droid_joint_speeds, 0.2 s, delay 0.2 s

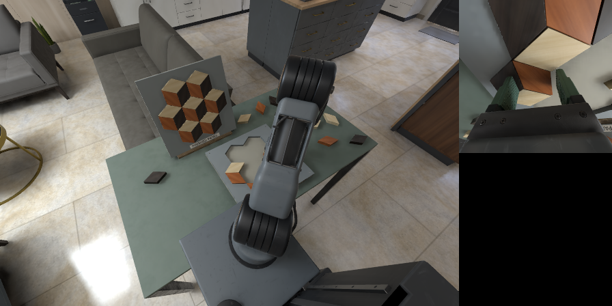R joints 51 40 117 -1 23 -50, 305 -308 882, 0 0 -100, 2 100 0, 68. Torso joints 583. Base. Camera 1 128 1600, 48 -31 -82, -54 -84 0

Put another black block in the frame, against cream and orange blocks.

[-0.06, -0.15, 0.08, 0.00, 0.07, 0.06, 0.70, 0.000, 0.000, 0.000, 0.00]
